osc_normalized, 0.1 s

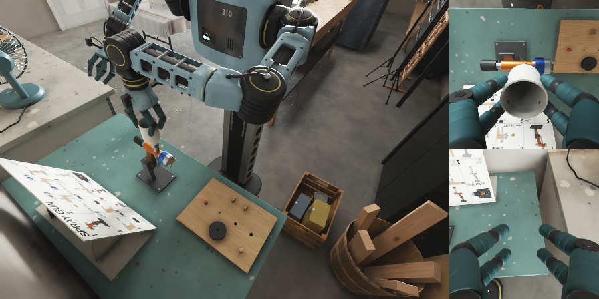R 380 -440 1070, 71 3 -71, 3 -100 -1, 36, tips 19 -26 131, 19 26 131, -19 26 131, -19 -26 131. L 452 15 1127, 1 -1 -100, -8 100 -1, 39, tips 19 27 130, 19 -28 131, -19 -28 131, -19 28 131. Base. Camera 677 471 1559, -53 -40 -75, -64 77 4

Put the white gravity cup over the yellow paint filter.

[0.000, 0.000, 0.000, 0.000, 0.000, 0.000, 0.35, 0.000, 0.000, 0.000, 0.000, 0.000, 0.000, 0.000, 0.000, 0.000, 0.000, 0.000, 0.000, 0.002, 0.001, -0.010, 0.000, 0.000, 0.000, 0.57, 0.000, 0.000, 0.000, 0.000, 0.000, 0.000, 0.000, 0.000, 0.000, 0.000, 0.000, 0.000, 0.000, 0.000, 0.000]
